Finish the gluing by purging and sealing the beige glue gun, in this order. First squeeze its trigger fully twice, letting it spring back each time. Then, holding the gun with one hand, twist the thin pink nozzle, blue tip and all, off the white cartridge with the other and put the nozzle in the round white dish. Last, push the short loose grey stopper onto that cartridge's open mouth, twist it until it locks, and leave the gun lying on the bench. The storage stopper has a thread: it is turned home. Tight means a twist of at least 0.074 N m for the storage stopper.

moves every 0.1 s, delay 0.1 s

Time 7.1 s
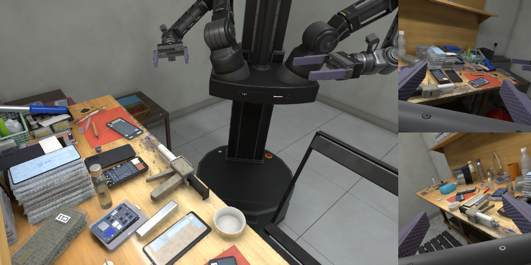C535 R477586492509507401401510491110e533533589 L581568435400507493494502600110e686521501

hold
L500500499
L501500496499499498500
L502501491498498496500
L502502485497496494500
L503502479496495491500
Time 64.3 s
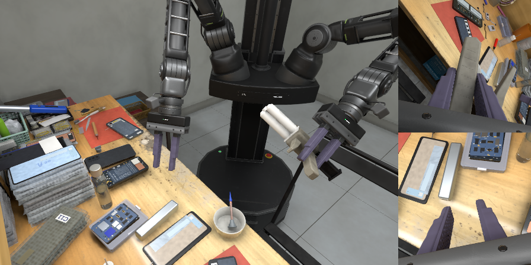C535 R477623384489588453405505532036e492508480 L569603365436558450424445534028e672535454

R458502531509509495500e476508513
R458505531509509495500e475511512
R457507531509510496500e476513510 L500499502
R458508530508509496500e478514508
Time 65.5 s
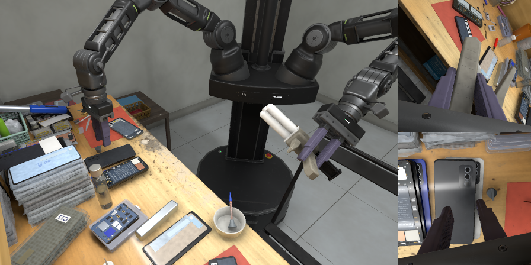C535 R419631425498600495429502570036e462529492 L569603365436558450424445534028e672535454

R483503514504504499500e492516500
R492500507
R498499502
hold
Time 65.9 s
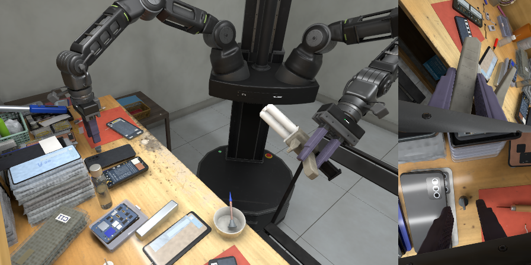C535 R412633430501600500433501574036e460533492 L569603365436558450424445534028e672535454

hold
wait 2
R502498501
R502498500
hold
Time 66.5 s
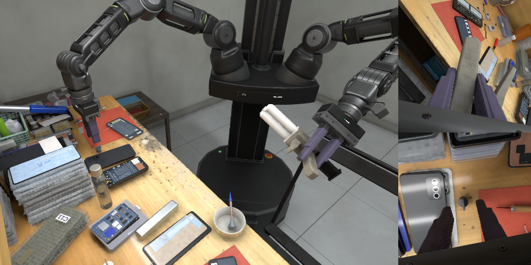C535 R412633430500600500433500574036e460533492 L569604365436558450424445534028e672535454

hold
hold
R501503501500500500492
R502507502
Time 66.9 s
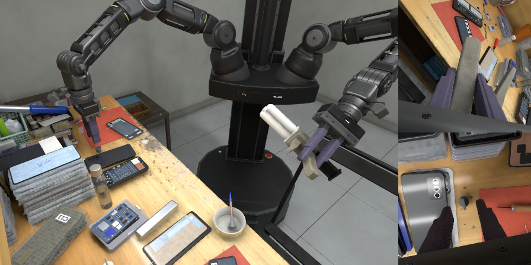C535 R412633429500600500433500574036e460533492 L569603365436558450424445534028e672535454

R502512502500501500500
R502515502
R502516501
R502515501
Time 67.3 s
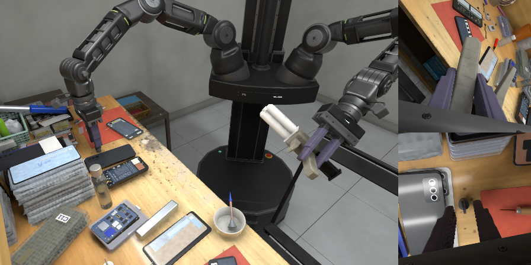C535 R413640430500600500433500575028e459536491 L569604365436558450424445534028e672535454

R502513501
R501510500
R501507500
R501504500
